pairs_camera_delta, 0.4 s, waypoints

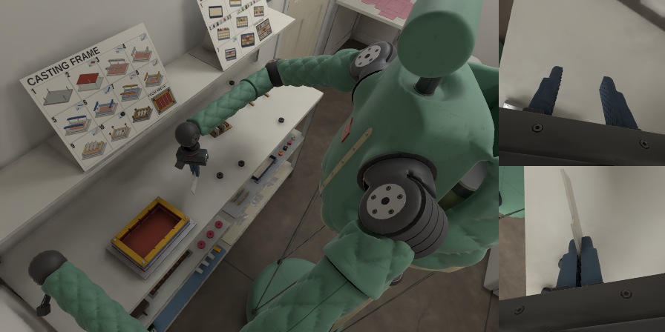R -212 28 1339, 3 67 74, -99 -9 12, 2. L -533 388 1017, -11 62 77, -94 -33 13, 46. Base. Camera 2027, 12 -62 -78

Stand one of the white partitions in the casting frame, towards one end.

R: position x=-69 y=+68 z=-75 rotation rx=-4.4 ry=-23.0 rz=-27.1 grip=-2 | L: position x=+0 y=+1 z=+0 rotation rx=+0.1 ry=+0.0 rz=+0.0 | base forward=+0 left=+0 turn_left=+0.0
